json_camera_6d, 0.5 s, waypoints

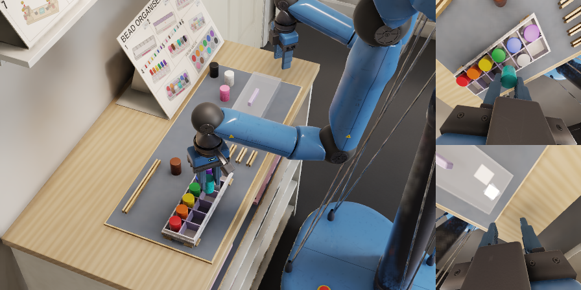R 203 -269 1997, 1 69 73, -37 -67 64, 46. L -23 92 1620, 1 69 73, 93 -27 25, 29. Base. Camera 1344, -1 -69 -72
{"right": {"position": [0.203, -0.269, 1.997], "rotation": [-0.931, 0.272, -0.244, -0.365, -0.672, 0.644], "gripper": 0.046}, "left": {"position": [-0.023, 0.092, 1.620], "rotation": [-0.370, -0.674, 0.639, 0.929, -0.274, 0.248], "gripper": 0.029}, "base": [0.000, 0.000, 0.000]}

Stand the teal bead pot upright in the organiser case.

{"right": {"position": [0.204, -0.270, 1.997], "rotation": [-0.931, 0.271, -0.245, -0.365, -0.672, 0.644], "gripper": 0.046}, "left": {"position": [-0.022, 0.114, 1.643], "rotation": [-0.370, -0.674, 0.639, 0.929, -0.274, 0.248], "gripper": 0.000}, "base": [0.000, 0.000, 0.000]}
